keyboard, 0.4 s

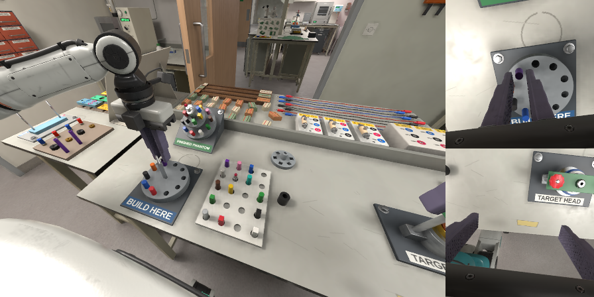R 340 180 68, 0 100 0, 93 0 -36, 128. L -180 313 305, 0 100 0, 95 0 -32, 21. Base. Head 21 43. Camera 383, 0 68 73, 100 0 0

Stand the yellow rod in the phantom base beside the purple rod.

L> d60 r24 s23 z7
